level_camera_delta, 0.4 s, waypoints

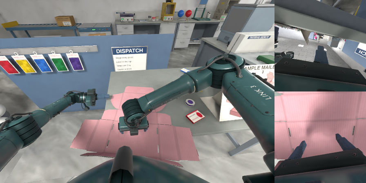R -17 475 245, -1 98 18, 99 -1 10, 100. L -192 466 470, 96 15 23, -24 1 97, 0. Base. Head -6 42. Camera 1316, 0 67 74, 100 0 0

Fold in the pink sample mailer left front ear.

R500535503507500501500 L501498498500501500500 B500500500
